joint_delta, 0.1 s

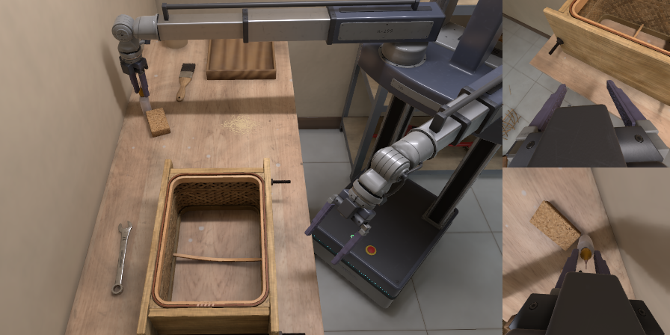R joints 44 230 230 0 -90 -58, 672 -767 96, 0 0 -100, 25 -97 0, 30. L joints -10 66 72 0 -50 0, 732 49 153, 64 -11 -76, -17 -99 0, 80. Torso joints 726. Camera 1153 228 966, -45 -44 -78, -70 72 0

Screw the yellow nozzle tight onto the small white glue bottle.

R501500500501499209500
